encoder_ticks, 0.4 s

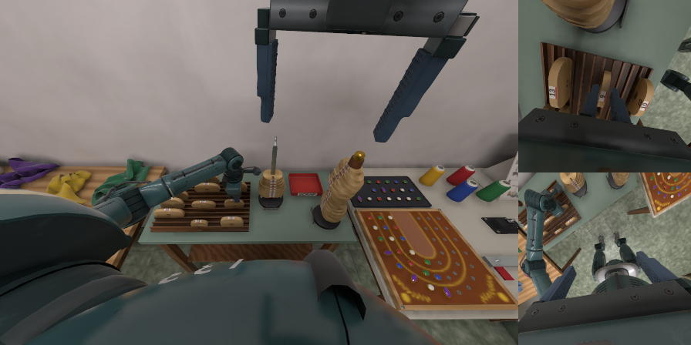R joints 134 13 -85 97 -45 98 -91, 288 15 1340, 0 0 -100, 0 -100 0, 110. L joints 38 36 -50 84 50 -88 -37, 476 243 851, 1 0 -100, -95 -32 -1, 21. Torso joints 504. Base. Head 18 46. Camera 106 25 1432, 66 22 -72, 32 -95 0
3572,2196,1083,3150,1534,3162,1014,110,2476,2457,1476,3009,2614,1046,1624,21,504,0,0,2048,2258,2573

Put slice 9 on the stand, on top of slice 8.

3573,2196,1083,3150,1534,3162,1014,110,2462,2442,1466,2974,2599,1080,1614,21,504,0,0,2048,2258,2572
